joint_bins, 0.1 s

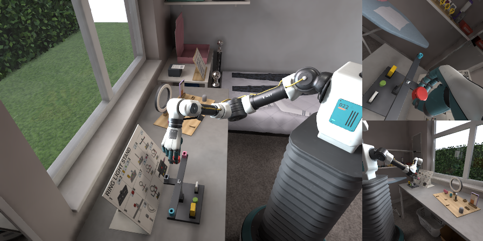R joints 33 43 86 64 -88 -34, 528 -429 250, 2 1 -100, 81 59 2, 25, tips 18 29 125, 21 70 127, 2 68 127, -10 40 66, -21 39 59. Torso joints 451. Base. Camera 926 125 1002, -48 -61 -63, -76 64 -4

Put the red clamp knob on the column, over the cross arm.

136 119 117 124 123 112 27 128 128 128 128 128 128 128 128 128 128 128 128 128 128 128 128 128 128 128
